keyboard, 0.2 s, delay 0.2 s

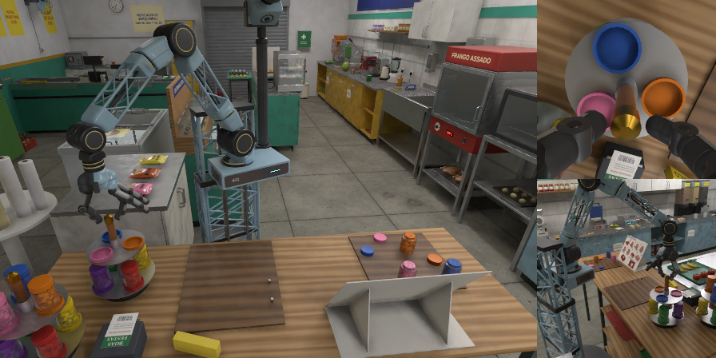R -545 588 900, 0 100 0, 93 0 36, 35, tips 0 -30 176, 30 124 157, 0 28 178, -30 124 157. Base. Camera 899, 0 45 89, 100 0 0

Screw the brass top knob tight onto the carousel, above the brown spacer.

> x11 thumb 0 2 0 middle 0 -2 0
